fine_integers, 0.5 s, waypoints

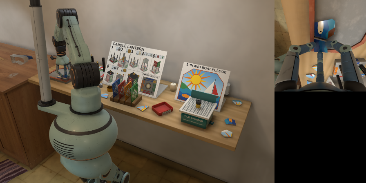R 351 472 52, 0 0 -100, 88 -47 0, 31, tips 0 -22 147, 22 12 148, -20 11 147. Base. Camera -883 -683 848, 78 37 -51, 42 -91 -2
35065,47212,5190,-26930,-16173,-59,3127,0,-2190,14700,2244,1227,14760,-2049,1137,14705,0,0,0

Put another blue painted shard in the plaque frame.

35076,47362,4540,-26859,-16292,-57,1670,0,-1299,14368,943,522,14161,-886,518,14207,0,-3,0
